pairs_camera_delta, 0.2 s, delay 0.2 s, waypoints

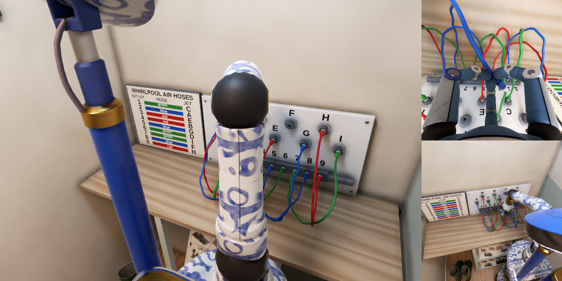R 119 44 920, 8 79 61, -60 -45 66, 5, tips 0 -10 132, 12 5 133, -8 3 133. Base. Camera 1655, -7 -86 -50

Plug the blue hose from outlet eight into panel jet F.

position x=+88 y=-39 z=+20 rotation rx=+1.9 ry=+13.5 rz=+7.6 grip=-5 thumb thumb_x=+0 thumb_y=+10 thumb_z=-7 index index_x=-16 index_y=-9 index_z=-12 middle middle_x=+16 middle_y=-7 middle_z=-13 | base forward=+0 left=+0 turn_left=+0.0
